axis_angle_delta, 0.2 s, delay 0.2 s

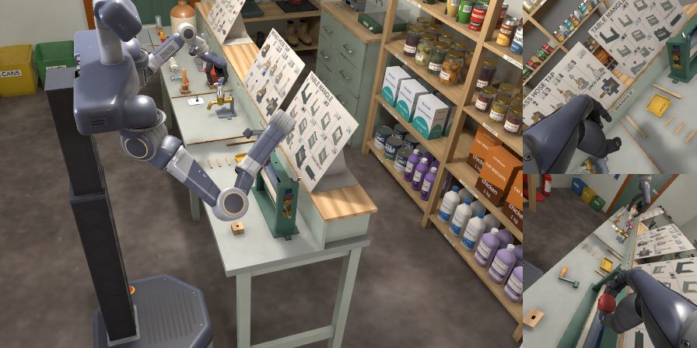R 478 -69 272, -1 0 -100, 2 100 0, 31, tips 15 25 124, 23 70 125, 6 71 125, -10 43 56, -22 41 51. L 429 440 323, 0 0 -100, -97 26 0, 19, tips 16 -24 125, 14 -72 125, 6 -43 74, -10 -41 66, -21 -39 60. Base. Camera 48 -1355 1243, 25 75 -61, 96 -29 2

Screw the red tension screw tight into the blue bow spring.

right position: 5.2 2.4 1.3; rotation: 0.06 -0.78 0.62 0.8; gripper: 1.6; thumb: 0.1 1.5 -0.3; index: -0.1 -0.6 -0.1; middle: 0.0 -0.7 -0.2; ring: 0.0 0.0 0.0; little: 0.0 0.0 0.0
left position: 0.0 0.0 0.0; gripper: 1.9; thumb: 0.0 0.0 0.0; index: -0.1 0.1 0.0; middle: 0.0 0.0 0.0; little: -0.1 0.0 0.0
base: 0.0 0.0 0.0
